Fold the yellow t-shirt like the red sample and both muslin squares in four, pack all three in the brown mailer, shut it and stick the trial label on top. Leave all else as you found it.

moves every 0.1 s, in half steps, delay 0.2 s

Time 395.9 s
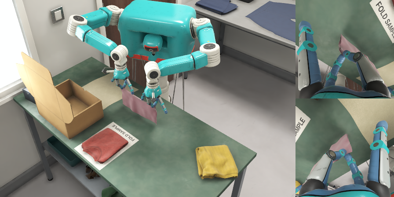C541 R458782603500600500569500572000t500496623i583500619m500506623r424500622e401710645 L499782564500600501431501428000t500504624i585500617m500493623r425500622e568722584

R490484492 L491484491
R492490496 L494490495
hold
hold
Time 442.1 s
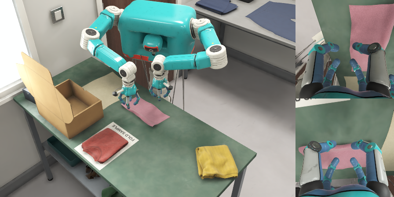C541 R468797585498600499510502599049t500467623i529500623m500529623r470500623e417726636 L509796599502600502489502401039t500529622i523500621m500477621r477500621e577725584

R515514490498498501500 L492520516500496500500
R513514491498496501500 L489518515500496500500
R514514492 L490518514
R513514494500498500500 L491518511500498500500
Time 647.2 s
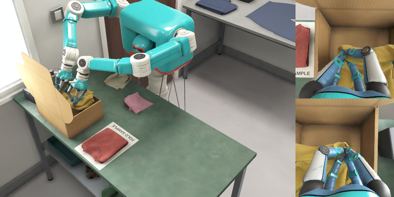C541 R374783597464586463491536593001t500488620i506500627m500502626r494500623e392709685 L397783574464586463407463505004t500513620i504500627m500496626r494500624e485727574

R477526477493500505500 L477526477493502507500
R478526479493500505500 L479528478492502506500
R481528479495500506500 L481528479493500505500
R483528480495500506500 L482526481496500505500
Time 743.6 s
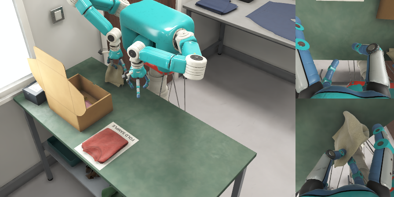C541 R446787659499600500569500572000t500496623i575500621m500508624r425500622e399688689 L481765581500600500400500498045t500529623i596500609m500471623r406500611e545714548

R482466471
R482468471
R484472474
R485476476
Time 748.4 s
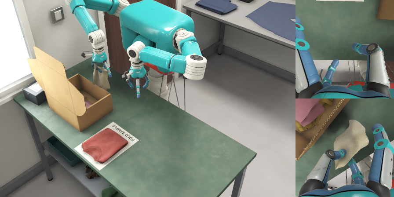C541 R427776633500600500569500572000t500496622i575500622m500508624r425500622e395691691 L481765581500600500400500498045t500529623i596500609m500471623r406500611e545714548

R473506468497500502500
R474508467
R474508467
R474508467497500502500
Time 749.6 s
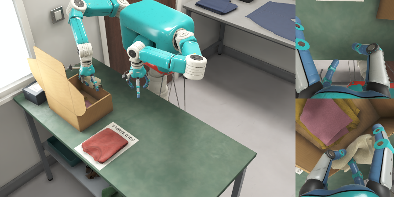C541 R410784612495600495569507572000t500496622i575500622m500508624r425500622e397703681 L481765581500600500400500498045t500529623i596500609m500471623r406500611e545714548

R484514477493500505500
R485514479493500505500
R485514479493500505500
R484512477492500503500
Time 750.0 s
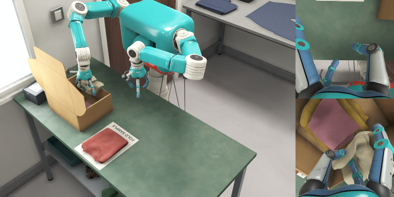C541 R406787606492599491569512572000t500496622i575500622m500508624r425500622e398707678 L481765581500600500400500498045t500529623i596500609m500471623r406500611e545714548

R484510477492500503500
R482510478493500505500
R482508478493500505500
R483508480493500505500
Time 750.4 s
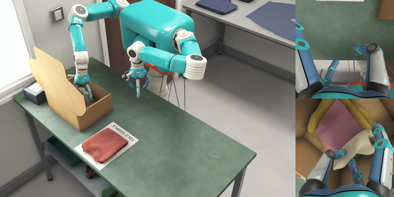C541 R402790601490598486568517571000t500496622i575500622m500508624r425500622e398711676 L481765581500600500400500498045t500529623i596500609m500471623r406500611e545714548

R485508482493500505500
R485508482493500505500
R485508482493500505500
R486508483495500503500
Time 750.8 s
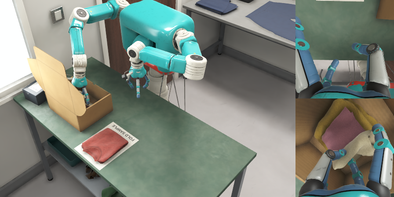C541 R398793596486597481568523570000t500496622i575500622m500508624r425500622e399714674 L481765581500600500400500498045t500529623i596500609m500471623r406500611e545714548

R487508485495500503500
R488508486495500503500
R489506488495498503500
R489506488495498503500
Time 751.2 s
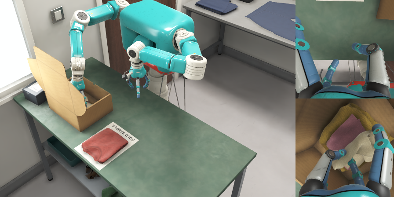C541 R395795592484596478567527569000t500496622i575500622m500508624r425500622e401717672 L481765581500600500400500498045t500529623i596500609m500471623r406500611e545714548

R489506488495500503500
R492506489495500503500
R494506492
R497502495498500501500
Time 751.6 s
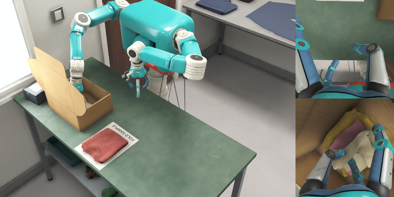C541 R392797589482595474566531569000t500496622i575500622m500508624r425500622e401720671 L481765581500600500400500498045t500529623i596500609m500471623r406500611e545714548

hold
hold
hold
hold
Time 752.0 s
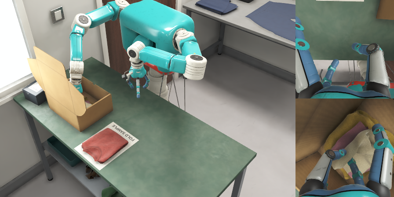C541 R391798588481595473565532568000t500496622i575500622m500508624r425500622e402722671 L481765581500600500400500498045t500529623i596500609m500471623r406500611e545714548

Rt500525478i502500499m500462462r498500499
R500496500t500506492i510500495m500482484r490500495
Rt500480500i513500493m500513498r486500492
Rt500474501i516500490m500527500r484500490
R502496499t500468502i513500491m500532501r487500491
R502496499497500500500t500482501m500522502r491500493
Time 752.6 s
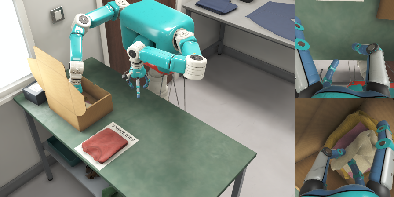C541 R391798588481595473565532568007t500488621i585500617m500509620r415500617e402722670 L481765581500600500400500498045t500529623i596500609m500471623r406500611e545714548

Rt500493500i505500496m500509500
R501496502
R501494502
R501492502t500501500r498500498
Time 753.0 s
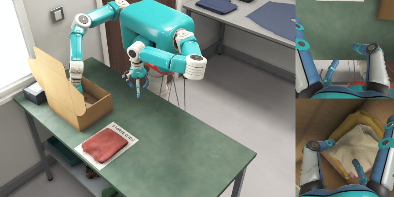C541 R391798588481594472566533568057t500465623i595500609m500535623r405500610e402722671 L481765581500600500400500498045t500529623i596500609m500471623r406500611e545714548

R501490502502500499500
R501488502
R502486503
R502482503
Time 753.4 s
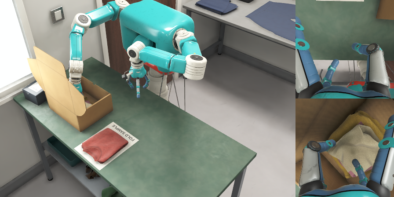C541 R391797588482595473566532568056t500466623i596500609m500535623r405500610e402721671 L481765581500600500400500498045t500529623i596500609m500471623r406500611e545714548

R502480503502500499500
R503478505
R503474508503500498500
R502468513504500495500
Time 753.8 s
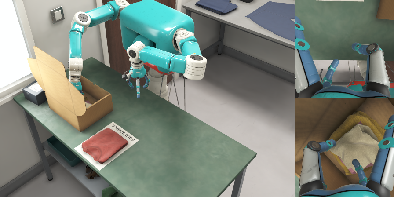C541 R392794588483595474566531569056t500466623i596500609m500535623r405500610e401719671 L481765581500600500400500498045t500529623i596500609m500471623r406500611e545714548

R504464519504500495500
R505460524505500497500e493466515
R504458527507500495500
R505458528507500495500
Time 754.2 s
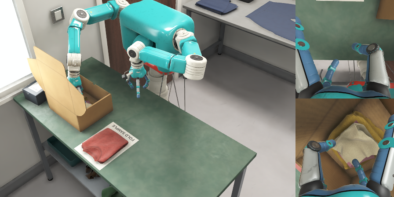C541 R392787592485596476567527569056t500466623i596500609m500535623r405500610e400715673 L481765581500600500400500498045t500529623i596500609m500471623r406500611e545714548

R504458534507500495500
R508460539508500494500
R508458543508500494500
R508460543508500494500
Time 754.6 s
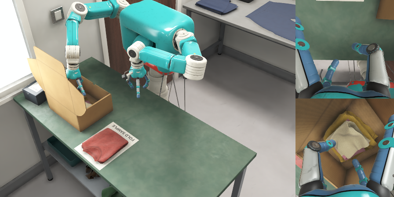C541 R393779598489598481568521571056t500466623i596500609m500535623r405500610e398708678 L481765581500600500400500498045t500529623i596500609m500471623r406500611e545714548

R505474528
hold
R501498502
hold
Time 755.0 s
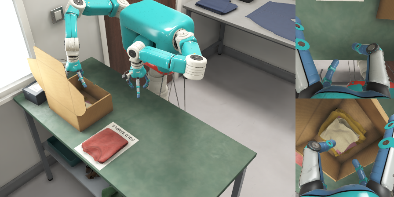C541 R394772605492599485568516571056t500466623i596500609m500535623r405500610e395702684 L481765581500600500400500498045t500529623i596500609m500471623r406500611e545714548

Lr498500498
Lt500506503i497500503m500494502r501500501
Lt500520505i490500508m500480504r508500506
Lt500532503i482500513m500466502r516500510
Lt500535498i479500513m500463498r519500511
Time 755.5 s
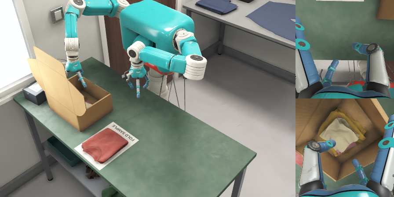C541 R394772605492599485568516571056t500466623i596500609m500535623r405500610e395702684 L481765581500600500400500498051t500533625i595500609m500468624r407500612e545714548

Lt500525495i484500508
Lt500514496
Lm500494498
hold
